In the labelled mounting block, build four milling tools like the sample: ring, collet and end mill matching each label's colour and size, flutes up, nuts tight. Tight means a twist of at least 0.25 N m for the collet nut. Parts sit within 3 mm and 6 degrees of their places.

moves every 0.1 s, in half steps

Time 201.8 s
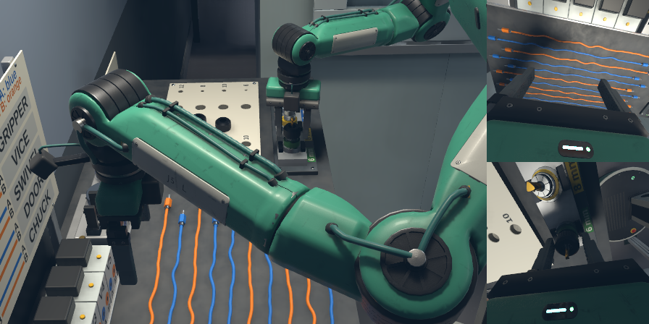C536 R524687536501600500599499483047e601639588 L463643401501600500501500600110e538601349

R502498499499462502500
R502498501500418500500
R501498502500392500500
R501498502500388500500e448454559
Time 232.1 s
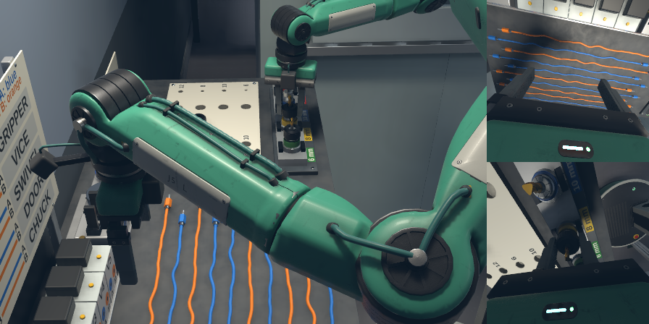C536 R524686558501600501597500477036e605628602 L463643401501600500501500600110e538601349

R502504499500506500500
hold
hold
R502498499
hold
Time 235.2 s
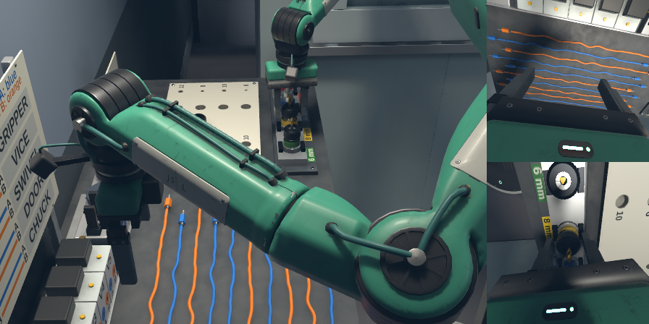C536 R524687558500600500402500479047e580599624 L463643401501600500501500600110e538601349

R502498499500386500500
R501498498500388500500
R502498499500386500500
R504498501500388500500
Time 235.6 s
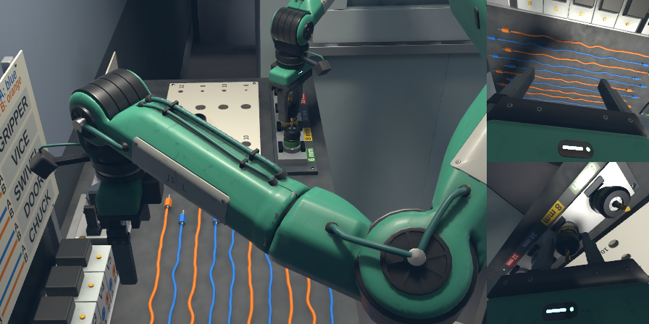C536 R524687558500600500450500413047e577595624 L463643401501600500501500600110e538601349

R502498499500388500500
R502498499500386500500
R502498499500390500500
R502498499500424500500
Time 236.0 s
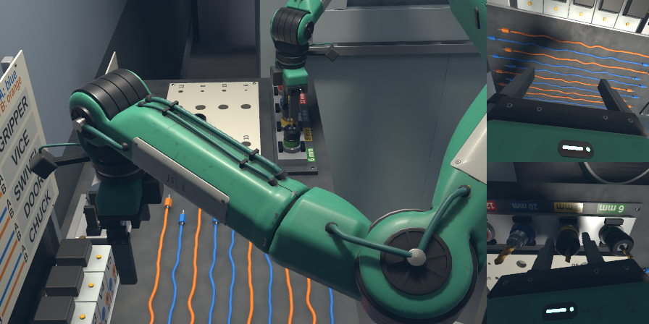C536 R524687558500600500530500404047e574592625 L463643401501600500501500600110e538601349

hold
R502500499500494500500
hold
hold
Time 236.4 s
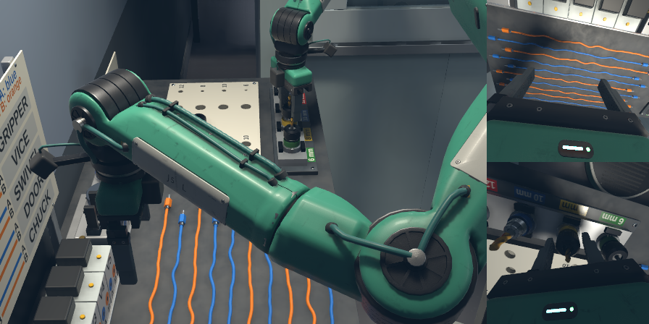C536 R524687558500600500543500410047e573592625 L463643401501600500501500600110e538601349

R502498499500502500478
hold
hold
hold
R502498499501502502500
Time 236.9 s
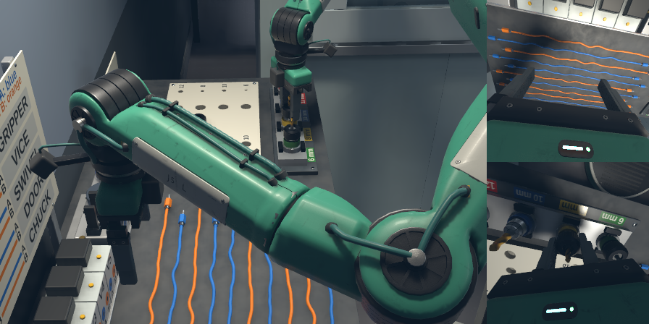C536 R524687558501600500542500409037e573592625 L463643401501600500501500600110e538601349

R502498499501536502500
R502498499500582500500
R502498499500608500500
R502498499500614500500
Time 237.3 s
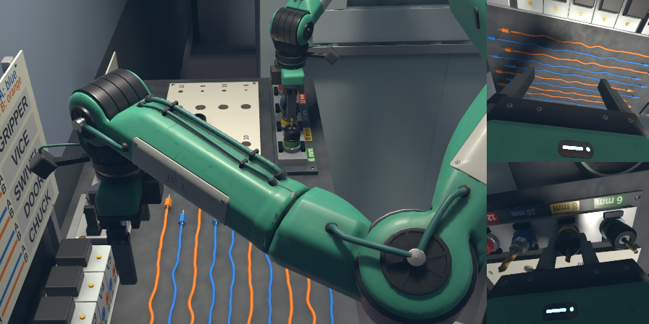C536 R524687558500600500495500400037e575594625 L463643401501600500501500600110e538601349

R502498499501614502500e507512496
R502498499501612502500
R502498499500614500500
R502498499500616500500
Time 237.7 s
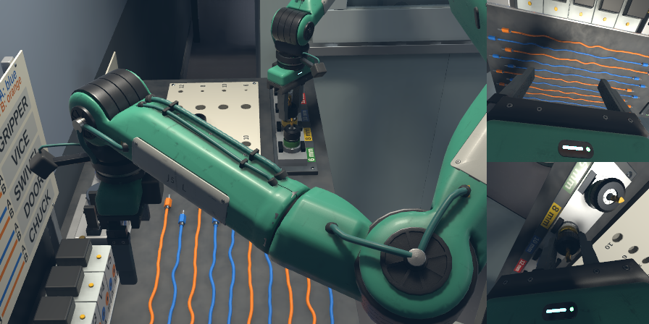C536 R524687558500600500423500436037e578596624 L463643401501600500501500600110e538601349

R502498499500616500500
R502498499501614502500
R502498499501612502500
R502498499500614500500
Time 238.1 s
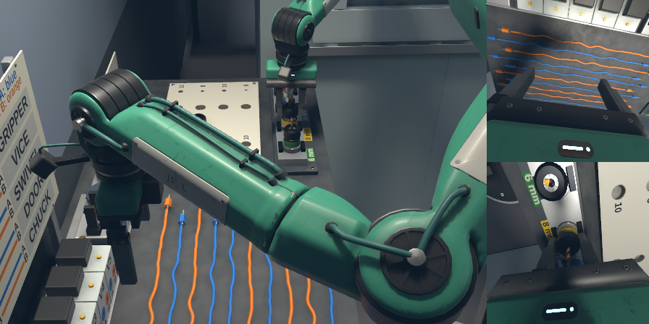C536 R524687558500600501401499515037e582600623 L463643401501600500501500600110e538601349

R502498499498614501500
R502498499500614500500
R502498499500614500500
R502498499500614500500
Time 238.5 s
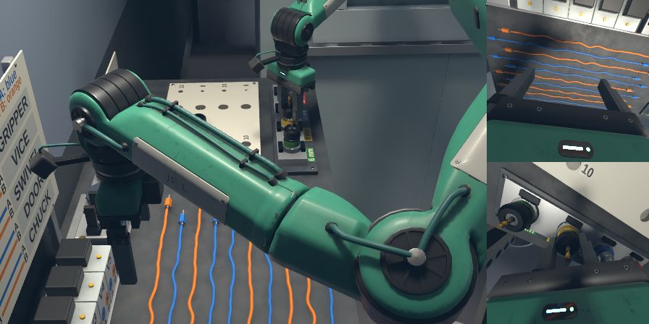C536 R524687558500600501444500583037e586605621 L463643401501600500501500600110e538601349

R504498499501614502500
R504498499501614502500
R502498499498614501500
R502498499498614501500
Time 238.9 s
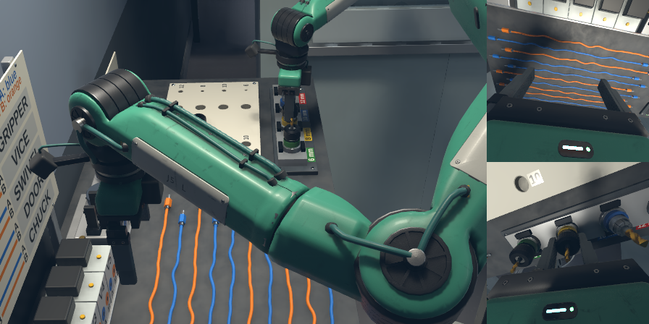C536 R524687558500600501525499597037e592611618 L463643401501600500501500600110e538601349

R502498499500614500500
R504498499500614500500e525538472
R502498499500614500500
R501498498501614502500
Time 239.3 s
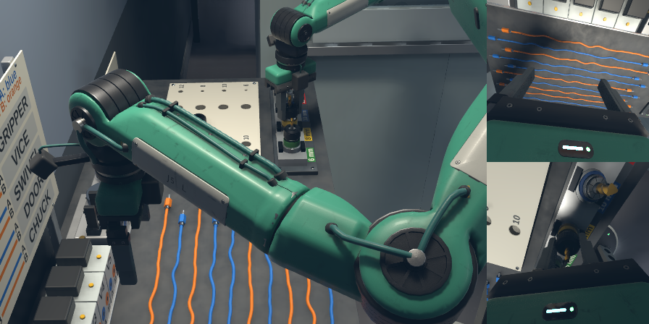C536 R524687558501600501588499547037e598619612 L463643401501600500501500600110e538601349

R501498498501614502500
R502498499499610502500
R502498499498576501500
R502498499500532500500
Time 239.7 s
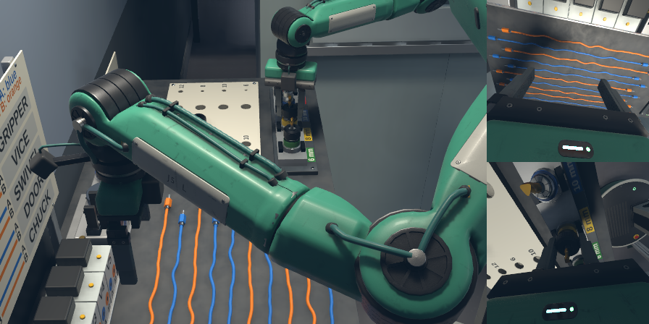C536 R524687558500600500597500476037e605629602 L463643401501600500501500600110e538601349

hold
hold
R502498499500500500510
hold
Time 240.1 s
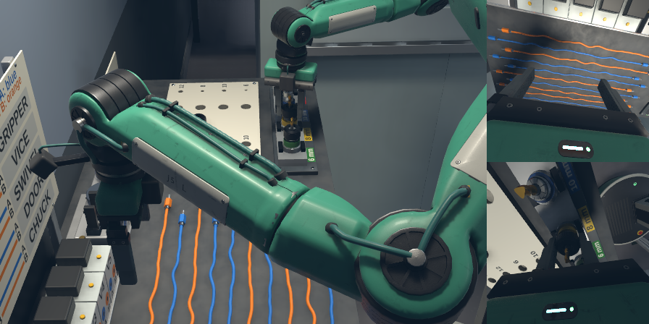C536 R524687558501600501596500473037e606629601 L463643401501600500501500600110e538601349

hold
hold
R502498499500496500500
R502498499500462500500e482480524
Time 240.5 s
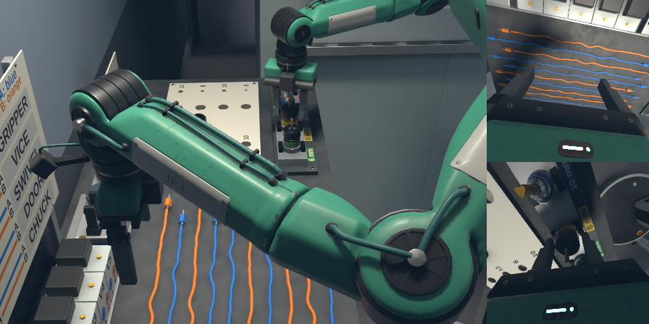C536 R524687558501600501596499474047e605629601 L463643401501600500501500600110e538601349

R502498499500418500500
R502498501500394500500
R502500499500388500500
R502498499500386500500
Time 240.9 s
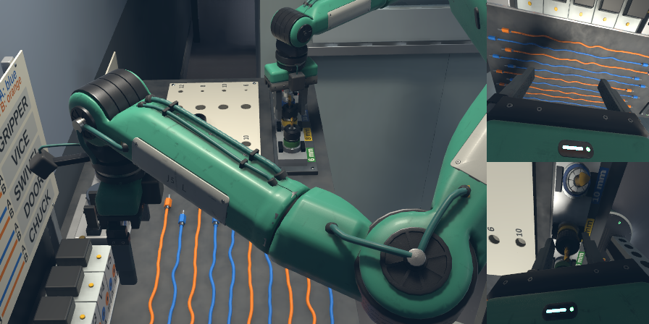C536 R524687558500600501591499541047e599620611 L463643401501600500501500600110e538601349

R502498499500386500500
R502498499500388500500
R502498499499386498500
R502498499499386498500
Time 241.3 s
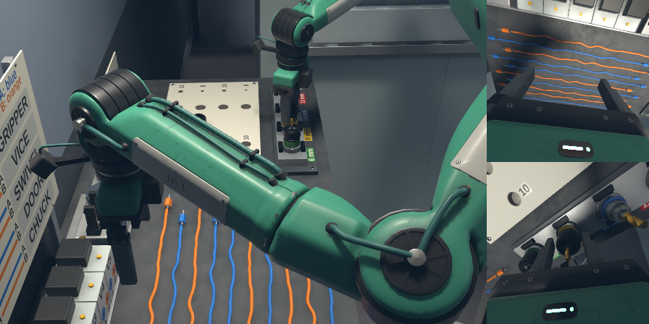C536 R524687557500600501530499595047e592612617 L463643401501600500501500600110e538601349

R502498501500386500500
R502498499500386500500
R502498499500386500500
R502498499502388499500
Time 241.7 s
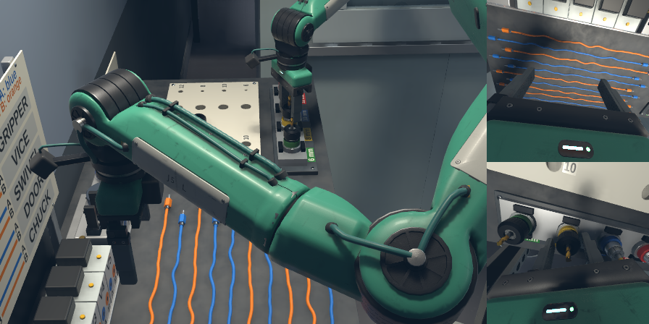C536 R524687558500600501450499587047e587605621 L463643401501600500501500600110e538601349

R502498499500386500500
R502498499500386500500
R502498499500388500500
R504498499502386499500
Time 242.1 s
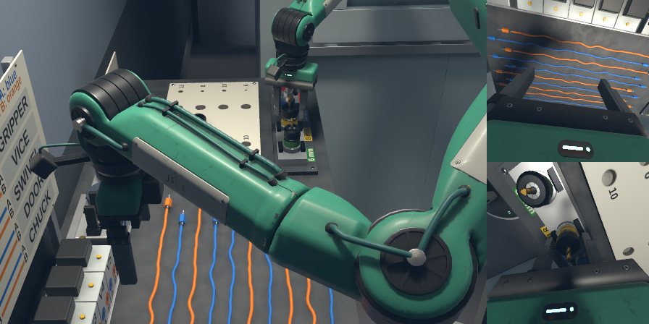C536 R524687558500600500402500521047e582601623 L463643401501600500501500600110e538601349

R502498499502386499500
R502498499500386500500
R502498499500388500500
R502498499500388500500
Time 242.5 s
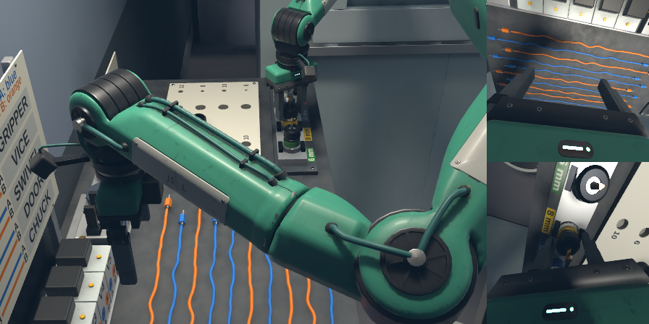C536 R524687558500600500418500442047e579597624 L463643401501600500501500600110e538601349

R502498499500386500500
R502498499500386500500
R502498499500386500500
R502498499502386499500
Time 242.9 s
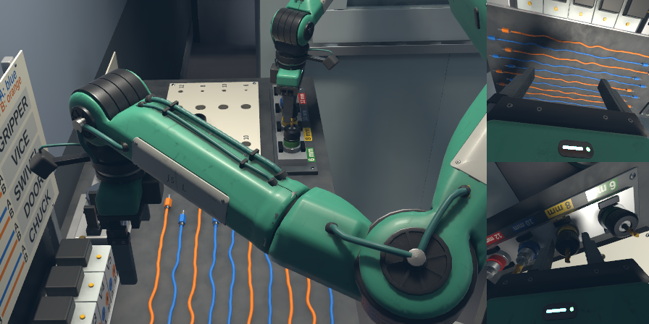C536 R524687558500600500489500401047e575593625 L463643401501600500501500600110e538601349

R502498499502390499500
R502498499500426500500
R502498499498468501500
hold
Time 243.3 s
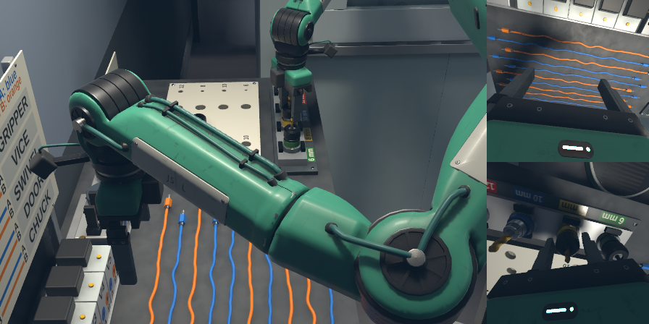C536 R524687558500600500542500409047e573591625 L463643401501600500501500600110e538601349

hold
R502498499500502500478
hold
hold
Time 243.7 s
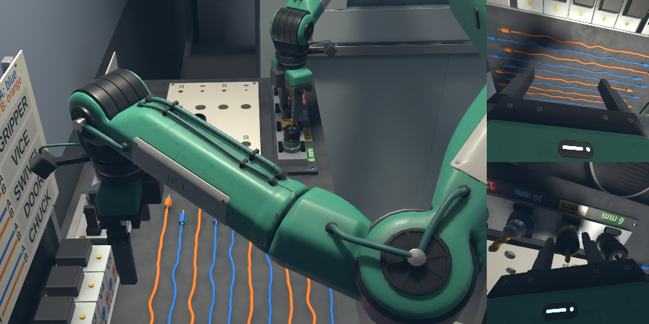C536 R524687558500600500542500409047e573591625 L463643401501600500501500600110e538601349

hold
hold
hold
R504500499500502500500
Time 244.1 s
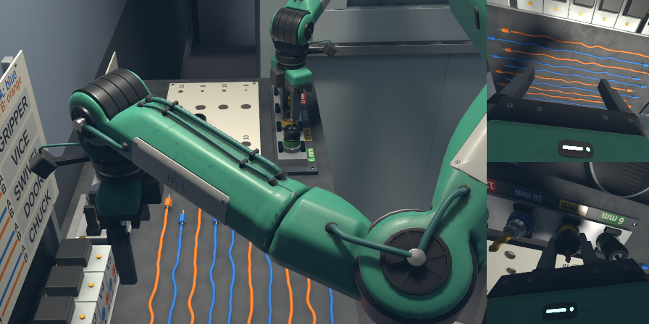C536 R524687558500600500542500409037e573591625 L463643401501600500501500600110e538601349

R502500499500536500500
R502500499500582500500
R502500499500608500500
R502500499500614500500
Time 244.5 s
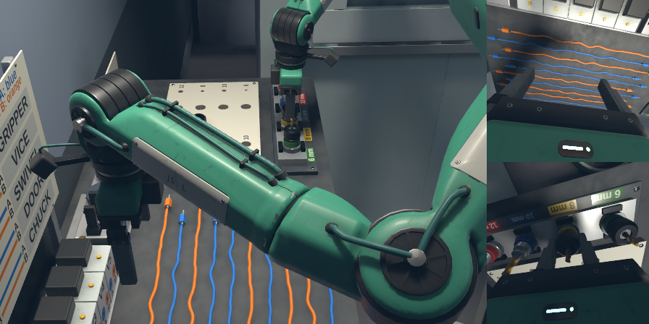C536 R524687558500600500484500401037e575593625 L463643401501600500501500600110e538601349

R502500499500614500500e507514496
R502500499500614500500
R502500499500612500500
R502500499500614500500
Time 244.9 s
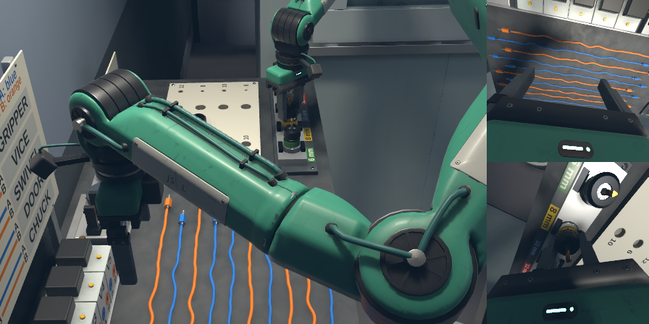C536 R524687558500600500417500445037e578596624 L463643401501600500501500600110e538601349

R502500499500616500500
R502500499500614500500
R502500499500612500500
R502500499500614500500
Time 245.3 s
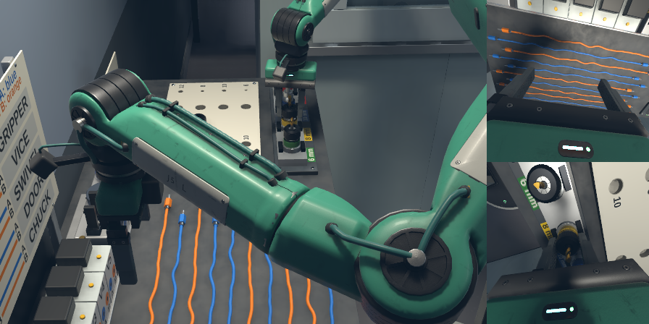C536 R524687558500600501403500525037e581600623 L463643401501600500501500600110e538601349

R502500499501614502500
R502500499501616502500
R502500499498616501500
R502500499498612501500
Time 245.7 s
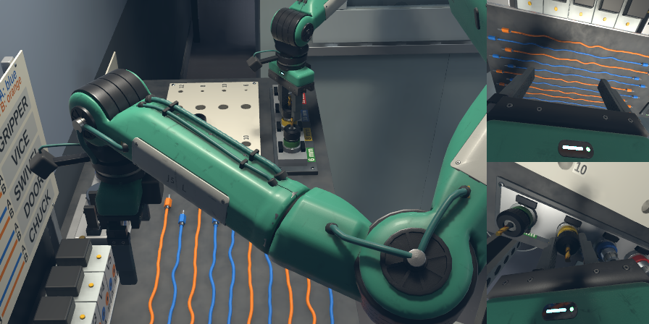C536 R524687558500600500454500589037e586605621 L463643401501600500501500600110e538601349

R502500499500614500500
R502500499501614502500
R502500499501614502500
R502500499501614502500
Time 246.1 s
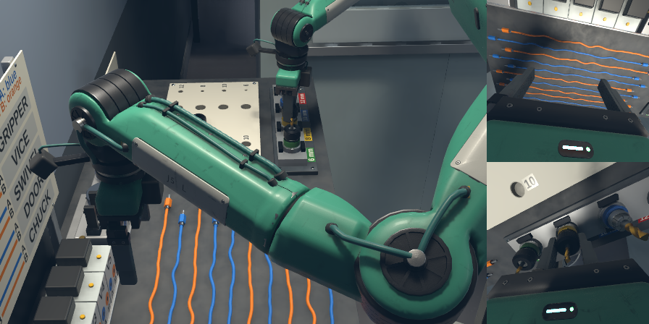C536 R524687558500600501534499594037e591611618 L463643401501600500501500600110e538601349

R502500499498614501500e526534476
R502500499498616501500
R502500499501614502500
R501500498501610502500
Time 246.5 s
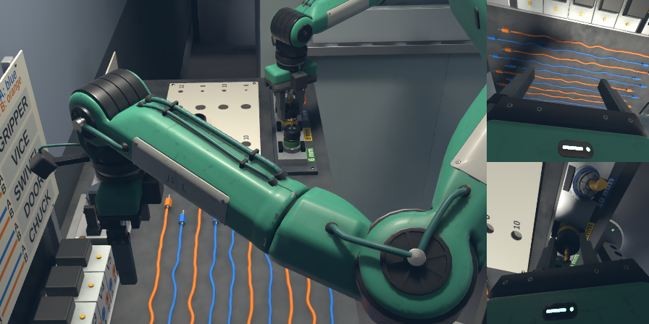C536 R524688558500600501593499538037e598619612 L463643401501600500501500600110e538601349

R502500499501576502500
R502500499500532500500
R502500499500506500500
hold
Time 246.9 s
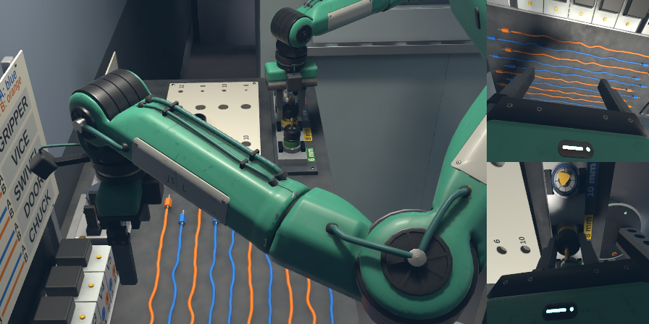C536 R524688558500600501599499514037e601623608 L463643401501600500501500600110e538601349

R502500499500500500510
hold
hold
hold
R502498499500496500500
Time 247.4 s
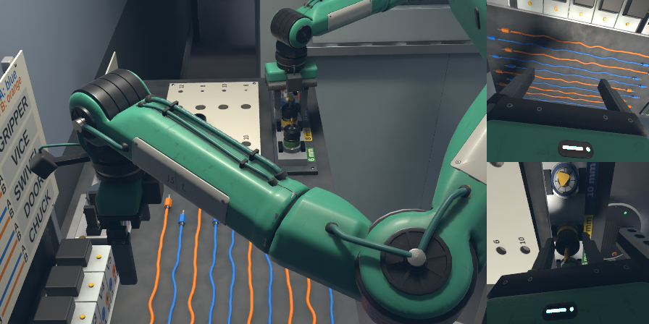C536 R524688558501600501599499514047e601623608 L463643401501600500501500600110e538601349

R502498499500464500500
R502498499500424500500
R500498500500402500500e465458537
R502498499500396500500
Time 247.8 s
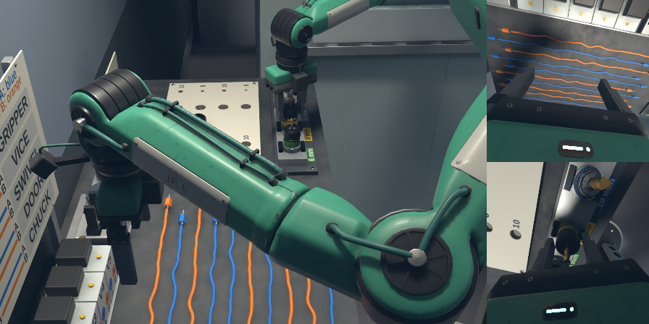C536 R524688557500600501583499557047e597618613 L463643401501600500501500600110e538601349

R502498501500396500500
R502498499500396500500
R502496499500396500500
R502498499500396500500
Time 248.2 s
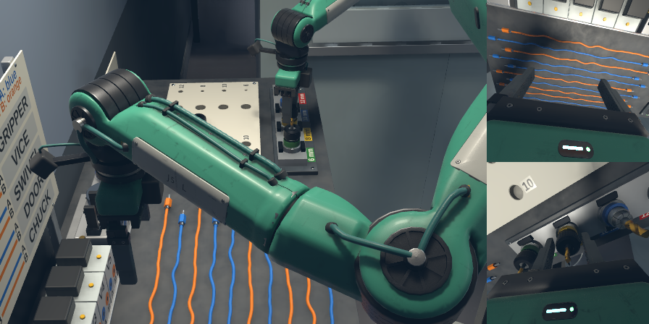C536 R524688558500600501520499598047e591610618 L463643401501600500501500600110e538601349

R502498499499394498500
R502498499499394498500
R502498499500396500500
R502498499500396500500
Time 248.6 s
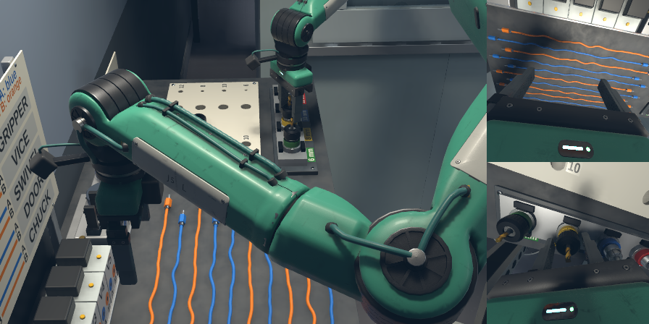C536 R524688558500600500446500584047e586605621 L463643401501600500501500600110e538601349

R504498499500396500500
R502498499500396500500
R502498499500394500500
R502498499500394500500
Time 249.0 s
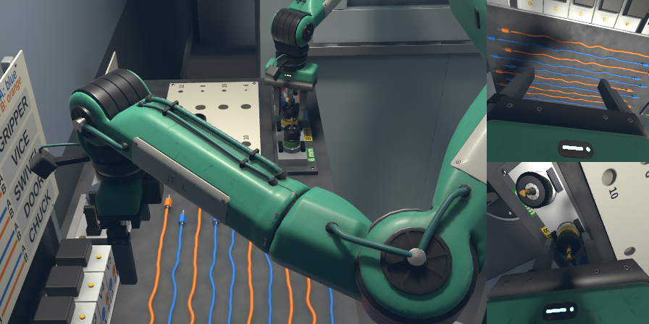C536 R524688558500600500403500523047e582600623 L463643401501600500501500600110e538601349

R502498499500396500500
R502498499502396499500
R502498499501396502500
R502498499500394500500
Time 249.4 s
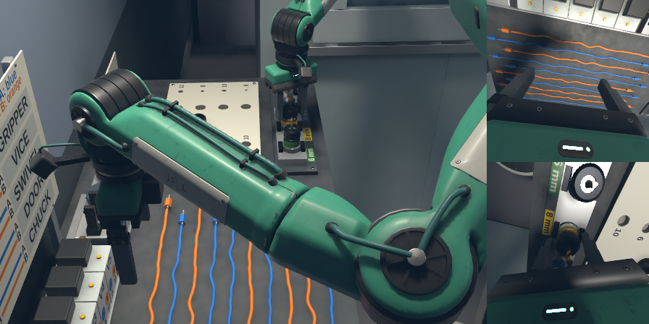C536 R524688558500600500414500449047e578597624 L463643401501600500501500600110e538601349

R502498499500394500500
R502498499500394500500
R502498499500396500500
R502498499500396500500
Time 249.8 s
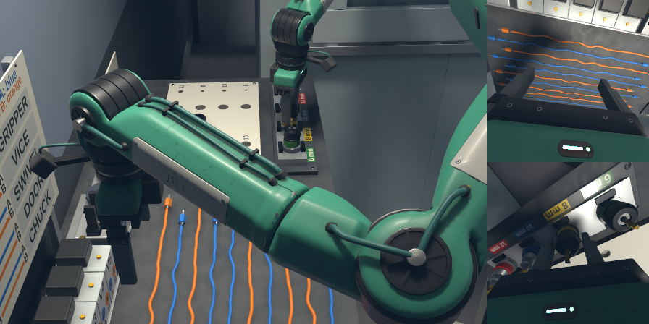C536 R524688558500600500475500403047e575594625 L463643401501600500501500600110e538601349

R502498499500394500500
R502500499500396500500
R502498499500430500500
hold
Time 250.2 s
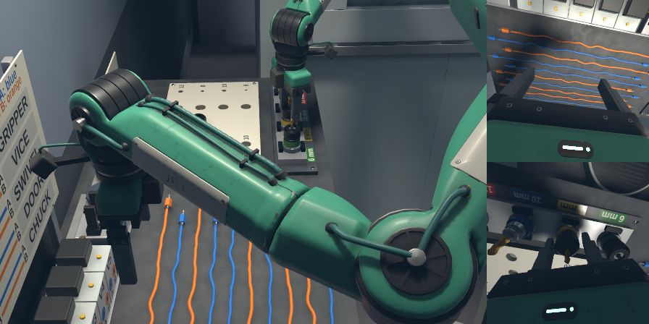C536 R524688558500600500541500409047e573591625 L463643401501600500501500600110e538601349

hold
R504500499500500500500
hold
R502498499500500500478
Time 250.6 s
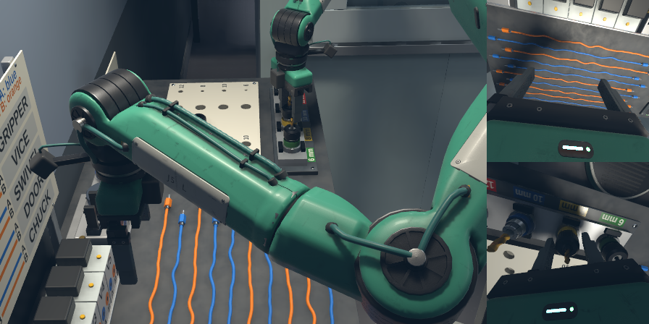C536 R524688558500600500543500410047e573591625 L463643401501600500501500600110e538601349

hold
hold
hold
R502498499501504502500
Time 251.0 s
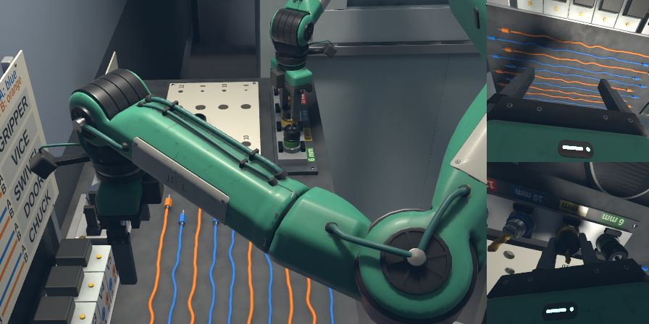C536 R524688558501600500543500410037e573591625 L463643401501600500501500600110e538601349

R502498499501538502500
R502498499500582500500
R502498499500608500500
R502498499500612500500
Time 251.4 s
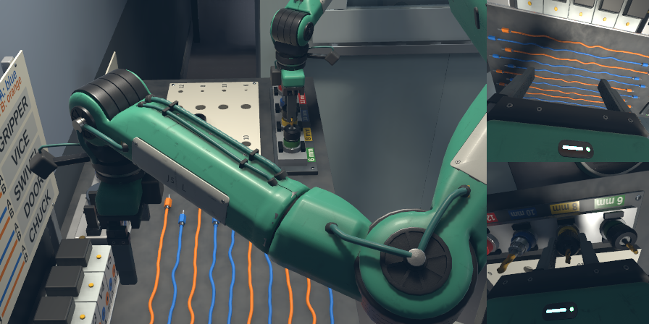C536 R524688558500600500495500400037e575593625 L463643401501600500501500600110e538601349

R502498499500612500500
R502498499500614500500e507514496
R502498499500614500500
R502498499500614500500
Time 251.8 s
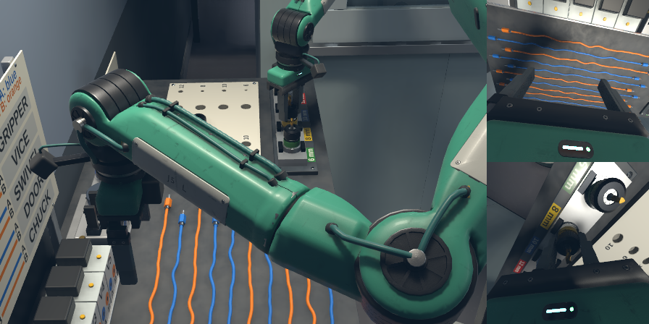C536 R524688558500600500423500436037e578596624 L463643401501600500501500600110e538601349

R502498499500614500500
R502498499500614500500
R502498499500612500500
R502498499500614500500
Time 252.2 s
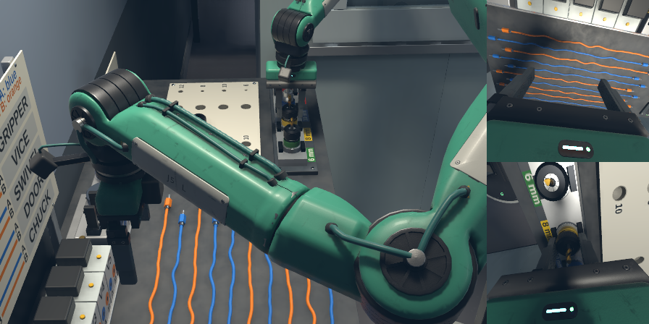C536 R524688558500600500401500513037e581600623 L463643401501600500501500600110e538601349

R504498499500616500500
R504498499500614500500
R504498499500614500500
R504498499498614501500
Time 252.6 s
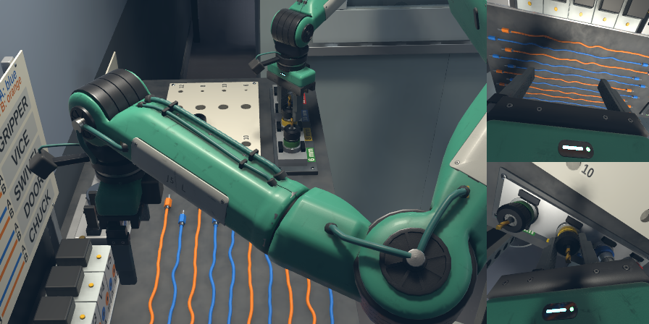C536 R524688558500600501444499583037e586605621 L462643401501600500501500600110e538601349

R504498499498612501500
R504498499500614500500
R504498499500614500500
R504498499498614501500
